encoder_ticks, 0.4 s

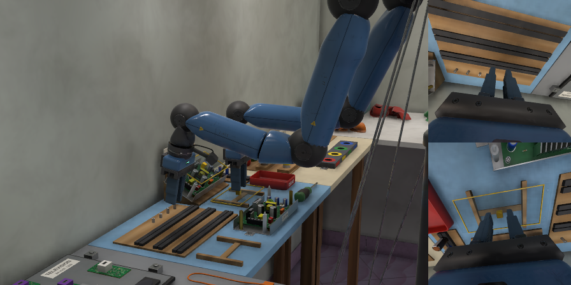R joints -26 17 79 0 -96 21, 491 -14 47, 0 0 -100, -8 100 0, 32. L joints 12 9 97 1 -97 -6, 518 301 96, 17 2 -99, -9 100 0, 20. Torso joints 750. Base. Camera -392 1637 650, 49 -84 -24, -86 -50 -1
1751,2237,2946,2048,959,2290,32,2179,2150,3157,2060,947,1976,20,750,0,0,2048

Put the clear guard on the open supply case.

1751,2237,2908,2048,1001,2302,32,2179,2150,3158,2060,947,1976,20,750,0,0,2048
